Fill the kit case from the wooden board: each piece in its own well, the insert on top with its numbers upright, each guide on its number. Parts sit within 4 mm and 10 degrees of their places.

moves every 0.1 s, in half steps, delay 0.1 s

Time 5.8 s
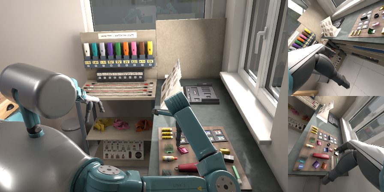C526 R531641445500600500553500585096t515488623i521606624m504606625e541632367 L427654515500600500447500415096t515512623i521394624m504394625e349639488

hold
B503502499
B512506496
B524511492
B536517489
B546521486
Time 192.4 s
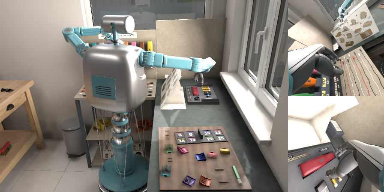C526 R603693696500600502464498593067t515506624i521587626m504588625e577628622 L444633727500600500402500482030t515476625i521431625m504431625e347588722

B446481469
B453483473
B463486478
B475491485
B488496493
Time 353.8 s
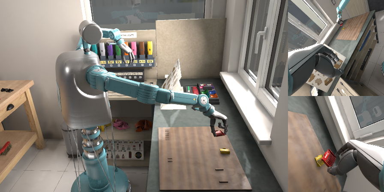C526 R591688517513595472593498537028t515517624i516574625m507545562e496620503 L462633667500600500414500550030t515476625i521431625m504431625e384589724

R464500577499432498500
R468500554500452500500
R480500528500474500500
hold
hold
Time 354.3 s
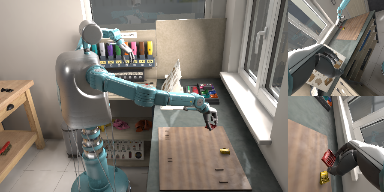C526 R586688530524595478573497568028t515517624i516574626m507545562e494621499 L462633667500600500414500550030t515476625i521431625m504431625e384589724

R500502500
hold
R500500500 B503501504
B512503516
B524507533
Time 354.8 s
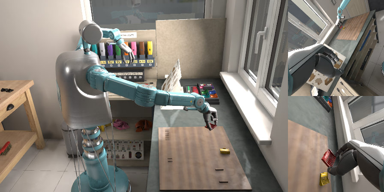C526 R588687534524595479572497569028t515517624i516574626m507545562e497621502 L461632669500600500413500549030t515476625i521431625m504431625e383589725

B534511549
B542514560
B545515565
B545515565
B541514559
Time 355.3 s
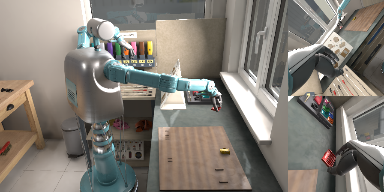C526 R612688595527595485555497583028t515517624i516574626m507545562e530621543 L460633699500600500404500528030t515476625i521431625m504431625e371589736

B534511549
B523508534
B511504517
B506500510
B513498518
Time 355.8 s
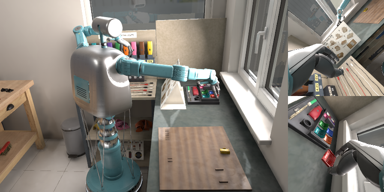C526 R619688628529595487546498589028t515517624i516574626m507545562e543621567 L456633714500600500402500517030t515476625i521431625m504431625e363589741

B526498536
B539498552
B546498562
B549498565
B548499564
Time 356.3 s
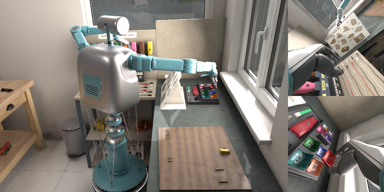C526 R628688674531595493530497595028t515517624i516574626m507545562e561621596 L452633731500600500400500500030t515476625i521431625m504431625e357589742

B542499557
B533499545
B521499529
B508499512
hold
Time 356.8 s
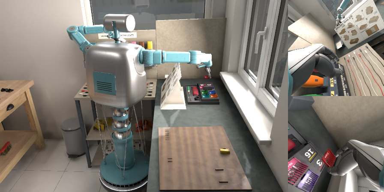C526 R629688722531595498513498599028t515517624i516574626m507545562e577621639 L446633748500600500401500484030t515476625i521431625m504431625e349589742

hold
hold
hold
hold
hold
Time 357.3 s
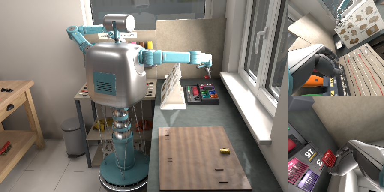C526 R628688720532595498513497599028t515517624i516574626m507545562e577621638 L446633748500600500401500484030t515476625i521431625m504431625e350589742

R515506501503496501500
R529516503503494501500
R526546501501494502500
R513570500
R504568499500498500500
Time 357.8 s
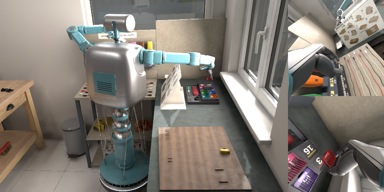C526 R633696721530595500510497599028t515517624i516574626m507545562e576628644 L446633747500600500401500484030t515476625i521431625m504431625e350589742

R500550500
R500526500
hold
R500500500
Rt501508499
hold
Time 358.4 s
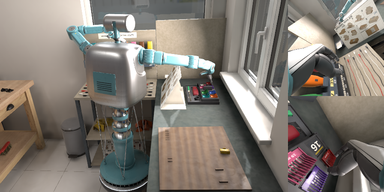C526 R633703721530595500509497600028t515517624i516574626m507545562e575632646 L446633747500600500401500484030t515476625i521431625m504431625e350589742

hold
hold
R499500498
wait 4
R501504497
R501506497502498499500
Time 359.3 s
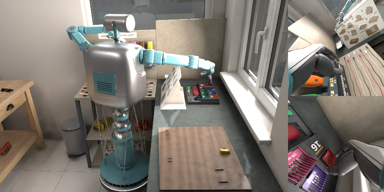C526 R633703720530595500509497600028t515517624i516574626m507545562e575632646 L446633747500600500401500484030t515476625i521431625m504431625e350589742

R500506500
R500504500500500500500
hold
hold
hold
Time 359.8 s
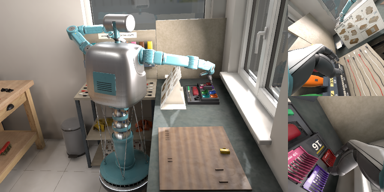C526 R633704720531595501509496600027t515517624i516574626m507545562e574632646 L446633747500600500401500484030t515476625i521431625m504431625e350589742

R500500500
R500498500
hold
R501502502
hold
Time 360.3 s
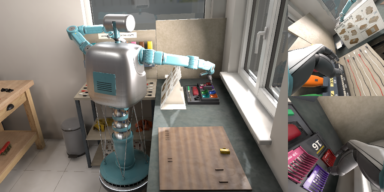C526 R633704720531595501509496600027t515517624i516575626m507545562e575632646 L446633747500600500401500484030t515476625i521431625m504431625e350589742

R500502500
hold
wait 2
R501500502
hold
R501502502
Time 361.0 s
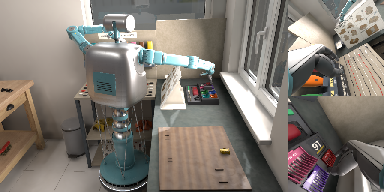C526 R633704720531595501509496600028t515517624i516574626m507545562e574632646 L446633747500600500401500484030t515476625i521431625m504431625e350589742

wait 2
Rt501506499i500494499
Rt500502500i500498500
Rt500499500i500501500
Rt500499500i500501500
Rt500498500i500502500
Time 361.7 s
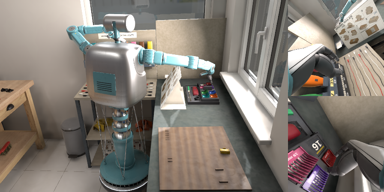C526 R633704721531595501509496600029t514516624i515576626m507545562e574633646 L446633747500600500401500484030t515476625i521431625m504431625e350589742

Rt500497500i500502500
Rt501497500
Rt501497500
Rt501497500
hold
Rt501497500
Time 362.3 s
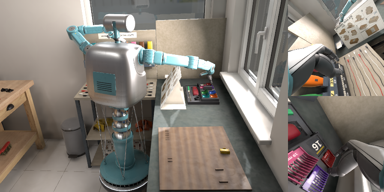C526 R633704721531595501509496600033t514513624i515578626m507545562e574633646 L446633747500600500401500484030t515476625i521431625m504431625e350589742

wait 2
R500484500
R498464501t502498501
R494436502500504500500t500502501i500501500m500499504
R484424504500508500500t500500501i500504500m500498507e513444470
R471430508500518500500t499499500i500505500m500498507
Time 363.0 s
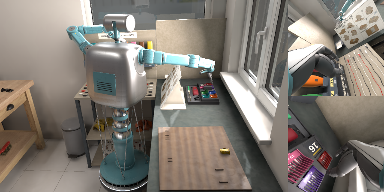C526 R632697721531595500510496599035t516511625i515578626m507544563e576628643 L446633747500600500401500484030t515476625i521431625m504431625e350589742

R458444513499530503500m500500506
R460454514499534503500m500501505
R470460511500534500500
R483472506500526500500
R494486502500514500500m500500501
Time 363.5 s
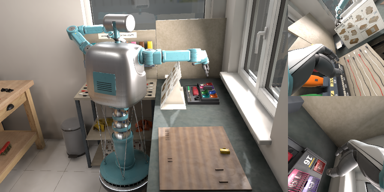C526 R623682723530595492535497594038t515511625i515583626m506544573e577617639 L446633748500600500401500484030t515476625i521431625m504431625e350589742

hold
R500500500
hold
B499500499
B492499490
B480498474
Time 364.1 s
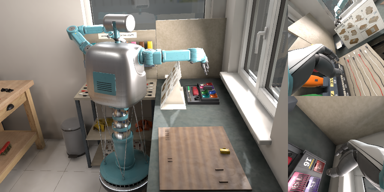C526 R623681721529595490539497592038t515510625i515583626m506543574e577617636 L446633747500600500401500485030t515476625i521431625m504431625e350589742

B466497457
B456496445
B450496438
B449497436
B453497441
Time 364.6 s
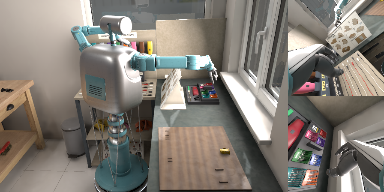C526 R625681660526595485557497582038t515510625i515583626m506543574e562617588 L457632722500600500400500505030t515476625i521431625m504431625e362589737

B462497451
B474498466
B488499484
B493497490
R502502506 B486493480
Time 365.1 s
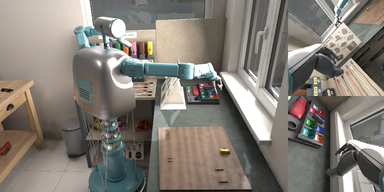C526 R620681628525595482566497575038t515510625i515583626m506543574e550617563 L460632708500600500401500516030t515476625i521431625m504431625e368589734

B473488462
B461483447
B453480437
B451480435
B454481439
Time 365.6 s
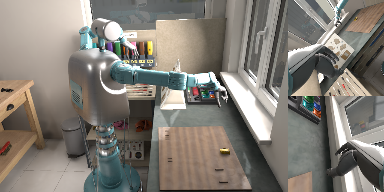C526 R610681568521595477580497561038t515510625i515583626m506543574e528617518 L469632678500600500407500536030t515476625i521431625m504431625e384589722

B461484448
B472488461
B485494479
hold
hold
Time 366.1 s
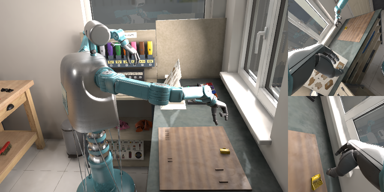C526 R597681532518595476586497550038t515510625i515583626m506543574e510617493 L471632658500600500412500547030t515476625i521431625m504431625e391589713

hold
hold
hold
hold
hold
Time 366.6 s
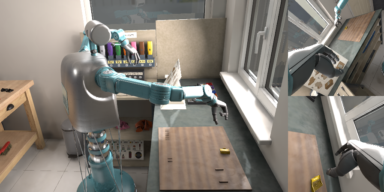C526 R598681533518595475586497551038t515510625i515583626m506543574e511617494 L471633659500600500411500547030t515476625i521431625m504431625e391589713

hold
hold
R501502497500502500500
R506508492500508500500
R510520480499520503500e503518508
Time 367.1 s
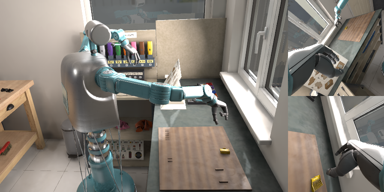C526 R598681532517595475587497549038t515510625i515583626m506543574e511617494 L471633659500600500411500547030t515476625i521431625m504431625e391589713

R515534465499534503500e507532514
R518550449501546502500e509542520
R513560436501554502500e505548519
R503566427500558500500e502552518
R494566425497556499500e499552515
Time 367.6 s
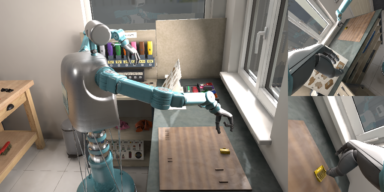C526 R601693520505596471599500514038t515510625i515583626m506543574e512625498 L471632659500600500411500547030t515476625i521431625m504431625e391589713

R490556436497548499500e496544512
R488540453497534499500e496530508
R491520476497516499500e497514503
hold
R500500500500500500500
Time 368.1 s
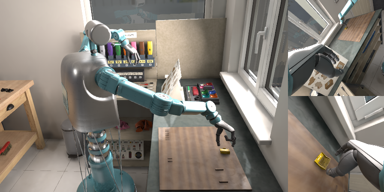C526 R598703508496595469599499483038t515510625i515583626m506543574e512634500 L471632659500600500411500547030t515476625i521431625m504431625e391588713

hold
R501500502500500500500
R500502500
R503512501
R503526503
R501536504
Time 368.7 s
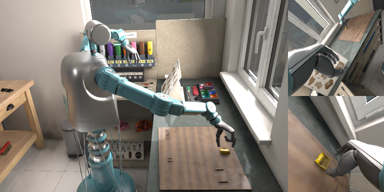C526 R599706508496595469599499483038t515510625i515583626m506543574e512636502 L471633659500600500411500547030t515476625i521431625m504431625e391589713

R501538502
R500534500
R500528500
R500518500
hold
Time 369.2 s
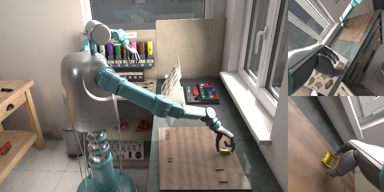C526 R599714509496595469599499483038t515510625i515583626m506543574e513639505 L471633659500600500411500547030t515476625i521431625m504431625e391589713

hold
Rt500502500i500498500
Rt500504500i500496500
Ri500496500
Rt500504500i500495500
Rt500504500i500495500
Ri500494500
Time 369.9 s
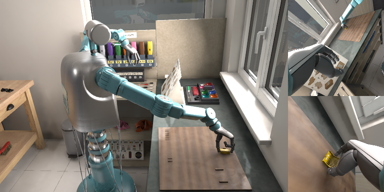C526 R599714508496595469599499483031t515515625i515578626m506543574e513640506 L471633659500600500411500547030t515476625i521431625m504431625e391589713

Rt500504500i500494500
Rt500502499i500497499
Rt501506499i501494499m500500498
Rt501508499i501493499m500500497
Rm500500497
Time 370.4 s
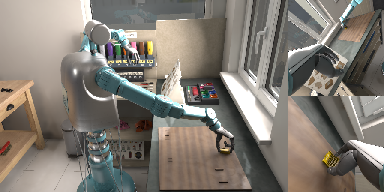C526 R599714508496595469599499483028t515516624i515574625m507544572e513640506 L471633659500600500411500547030t515476625i521431625m504431625e391589713

Rt501509499i501492499m500500497
Rm500500497
Rm500500497
hold
Rm500500497
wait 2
Rm500500497
hold
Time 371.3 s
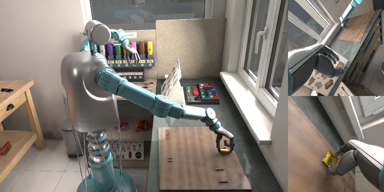C526 R599714508496595469599499483027t515517624i516574626m507544566e513640506 L471633659500600500411500547030t515476625i521431625m504431625e391589713

R501500502
Rm500501499
hold
hold
R501476502
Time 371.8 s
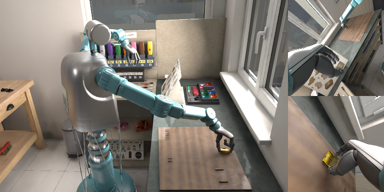C526 R599714509496595469599499483028t515517624i516574626m507544563e513640506 L471633659500600500411500547030t515476625i521431625m504431625e391589713

R501448502500498500500
R503418503500494500500
R505402513500484500500
R511404530500460500500
R512422547500438500500
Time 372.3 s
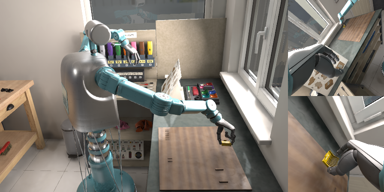C526 R600696511499595469600498492028t515517624i516574626m507545563e511631498 L471632659500600500411500547030t515476625i521431625m504431625e391589713

R506454564500422500500
R495484576500416500500e491486482
R485498569500428500500e493490486
R480500552500448500500
R486502531501470502500
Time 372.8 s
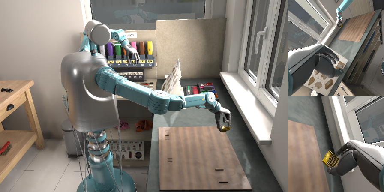C526 R600688528518595474584498554028t515517624i516574626m507545563e509628493 L471633659500600500411500547030t515476625i521431625m504431625e391589713

hold
hold
hold
hold
B503501504
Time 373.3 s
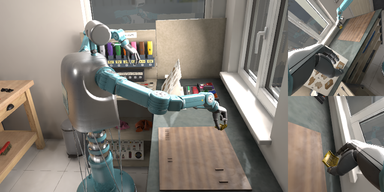C526 R599688530520595476579499561028t515517624i516574626m507545563e509628493 L471632659500600500411500547030t515476625i521431625m504431625e391589713

B509503516
B518506533
B526510549
B532512560
B536514565
